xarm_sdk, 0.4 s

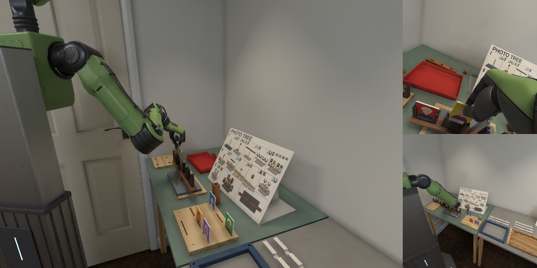R 394 -389 200, 15 3 -99, 36 -93 3, 0, tips 15 39 124, 17 52 125, 7 44 70, -10 38 60. Base. Camera -630 -682 558, 95 16 -28, 15 -99 -3
arm.set_servo_cartesian([393.9, -389.3, 199.7, 178.2, -8.8, 21.3])
arm.set_gripper_position(0)
arm.move_thumb(14.9, 39.1, 124.2)
arm.move_index(16.9, 51.8, 125.5)
arm.move_middle(6.5, 43.8, 69.8)
arm.move_ring(-9.7, 38.3, 59.5)
base.move(0.0, 0.0, 0.0)

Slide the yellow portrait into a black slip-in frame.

arm.set_servo_cartesian([394.2, -390.3, 192.1, 178.5, -8.9, 21.4])
arm.set_gripper_position(2)
arm.move_thumb(16.2, 49.6, 120.8)
arm.move_index(18.6, 40.7, 121.1)
arm.move_middle(6.5, 43.8, 69.7)
arm.move_ring(-9.8, 38.7, 60.1)
